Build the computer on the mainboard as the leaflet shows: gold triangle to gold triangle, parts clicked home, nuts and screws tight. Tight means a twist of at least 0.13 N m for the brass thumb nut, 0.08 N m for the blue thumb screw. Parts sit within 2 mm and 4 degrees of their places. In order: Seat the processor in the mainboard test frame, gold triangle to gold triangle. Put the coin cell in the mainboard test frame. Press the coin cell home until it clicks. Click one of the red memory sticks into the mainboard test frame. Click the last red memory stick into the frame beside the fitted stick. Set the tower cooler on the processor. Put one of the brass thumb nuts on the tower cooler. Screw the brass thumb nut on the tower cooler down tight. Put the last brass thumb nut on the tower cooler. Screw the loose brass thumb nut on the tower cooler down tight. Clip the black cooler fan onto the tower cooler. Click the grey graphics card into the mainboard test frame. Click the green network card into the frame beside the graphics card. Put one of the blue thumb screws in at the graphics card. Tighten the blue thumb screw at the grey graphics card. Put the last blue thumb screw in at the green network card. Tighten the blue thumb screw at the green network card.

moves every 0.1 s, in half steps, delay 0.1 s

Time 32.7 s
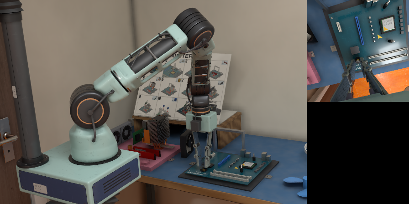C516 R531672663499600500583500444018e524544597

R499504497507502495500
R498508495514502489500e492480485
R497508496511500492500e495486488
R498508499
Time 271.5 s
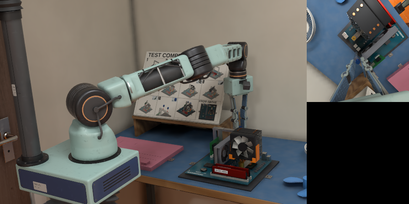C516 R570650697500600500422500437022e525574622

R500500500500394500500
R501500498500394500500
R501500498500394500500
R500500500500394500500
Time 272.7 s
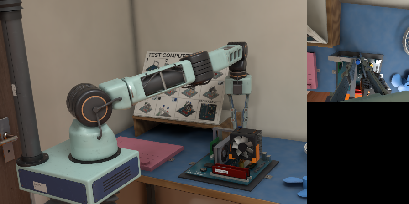C516 R570650697500600500600500497022e527577621

R500502500500392500500
R500500500500394500500
R500500500500394500500
R500500500500394500500
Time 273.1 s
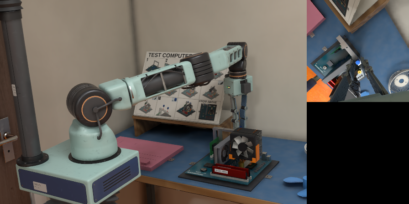C516 R570650697500600500571500571022e527578621

R500500500499394502500
R500500500499394502500
R500500500500398500500
R500500500500420500500
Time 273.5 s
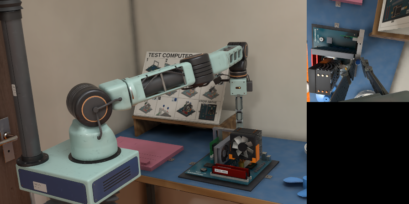C516 R570650697500600499500501600022e527579621

R500500500500448500500
R500500500500476500500
hold
hold
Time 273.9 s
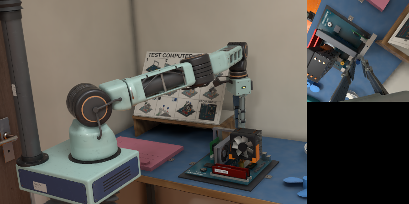C516 R570650697500600499476500597022e527579621

hold
R499500502500516500490
R500500500500536500500
R500500500500566500500
R500500500500592500500
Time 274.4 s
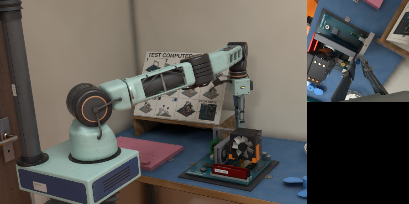C516 R570650697500600499495501600015e527579621

R500500500498606499500e497502501
R500500500498608499500
R500500500501606498500
R500500500501608498500
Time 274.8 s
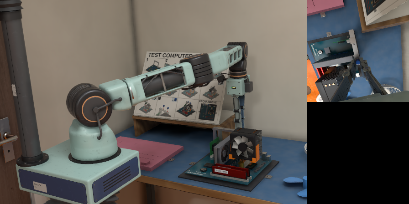C516 R570650697500600499568501574014e527578621

R500500500500606500500
R500500500500608500500
R500500500501608498500
R500500500500606500500
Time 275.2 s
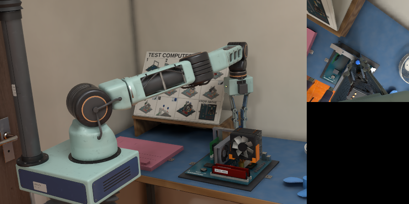C516 R570650697500600499600500502014e526577621

R500500500500608500500
R500500500500606500500
R500500500501606498500e503500499
R500500500500608500500
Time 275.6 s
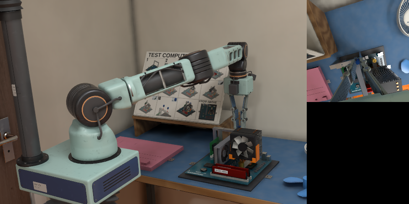C516 R570650697500600500570500429014e526576621

R500500500500606500500
R500500500498608499500
R500500500498606499500
R500500500500606500500
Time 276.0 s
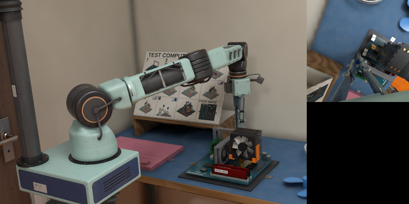C516 R570650697500600499496499400014e526576622

R500500500501606498500
R500500500501608498500
R500500500500608500500
R500500500500608500500
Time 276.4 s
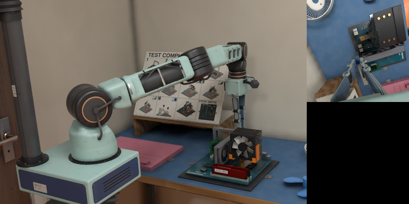C516 R570651697501600500425500434014e525574622

R500500500500606500500
R500500500500602500500e501502503
R500500500500578500500
R500500500500546500507
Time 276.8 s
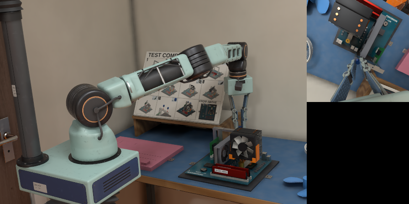C516 R570651697500600499400500505014e525573622

R500500500500508500500
R500500500500474500500
R500500500500436500500
R500500500500406500500
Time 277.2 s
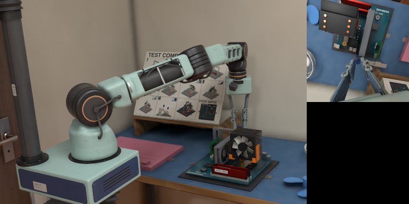C516 R570650697500600499400500502022e525574622

R500500500500394500500
R500500500500392500500
R500500500500392500500
R500500500499394502500
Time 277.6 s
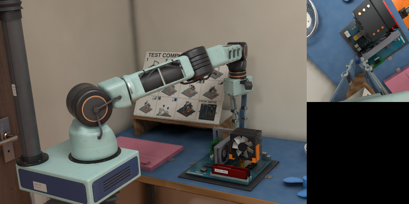C516 R570651697501600500429500430021e526574621

R500500500499394502500
R500500500500392500500
R501500498500394500500
R500500500500394500500
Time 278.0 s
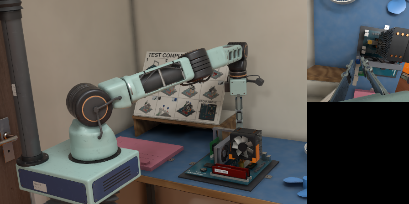C516 R570650697500600499502499400022e526576622

R499500502500394500500
R500500500500392500500
R500500500500392500500
R500500500500394500500
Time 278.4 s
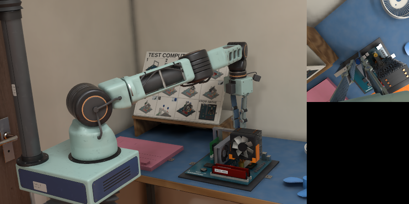C516 R570651697500600499574499433021e526576621

R500500500500394500500
R500500500500392500500
R500500500499392502500
R500500500499392502500
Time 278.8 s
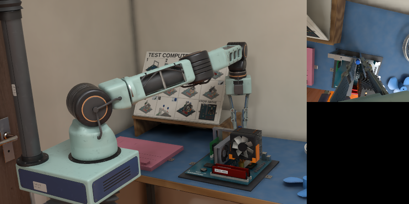C516 R570650697501600499600500507021e526577621

R499500502500394500500e503512495
R500500500500394500500
R501500498500392500500
R500500500500392500500
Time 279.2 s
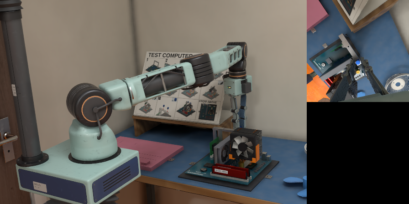C516 R570650697500600499564500577022e527579621

R500500500499392502500
R500500500499398502500
R500502500500422500500
R500500500500450500500
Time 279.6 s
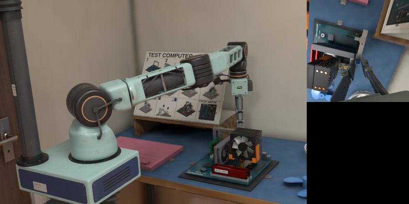C516 R570650697500600499492501600022e527579621

R500500500500476500500
hold
hold
hold
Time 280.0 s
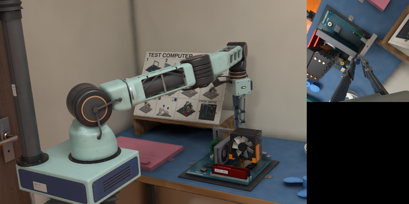C516 R570651697500600499476501597022e527579621

R500500500500516500487
R500500500500536500500
R500500500500564500500
R500500500500588500500
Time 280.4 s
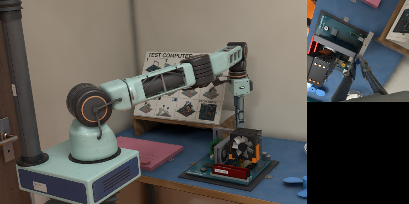C516 R570651697500600499503501600015e527579621

R500500500500600500500
R500500500500602500494
R500500500501602498500
R500500500501602498500
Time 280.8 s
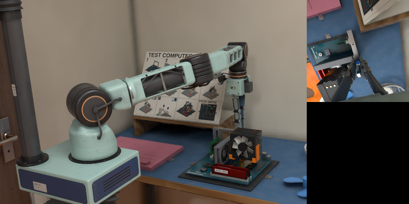C516 R570651697500600499571500570014e527578621

R500500500500600500500
R500500500500600500500
R500500500500602500500e501504498
R500500500500600500500
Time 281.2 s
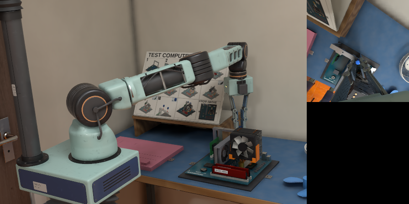C516 R570651697500600499600500502014e527578621

R500500500500602500500
R500500500501602498500
R500500500501600498500
R500500500500602500500
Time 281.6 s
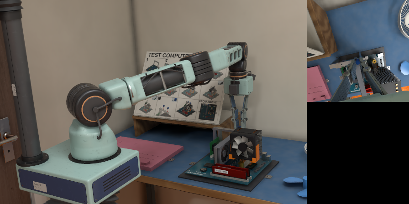C516 R570651697500600500574500432014e527577620

R500500500500602500500
R500500500500600500500
R500500500500602500500
R500500500500600500500
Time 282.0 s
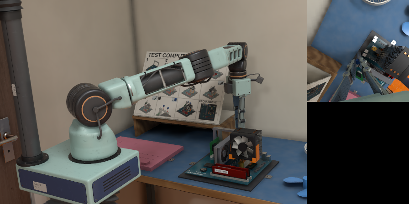C516 R570651697500600500505500400014e526576621

R500500500500600500500
R500500500500602500500
R500500500500600500500
R500500500500600500500
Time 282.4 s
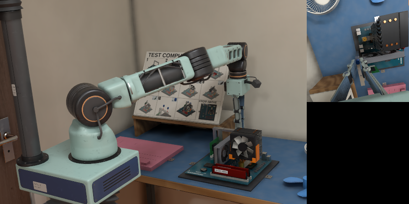C516 R570651697500600500435500424014e526574621

R500500500500600500500
R500500500500598500500e501504503
R500500500500576500500
R500500500500550500500
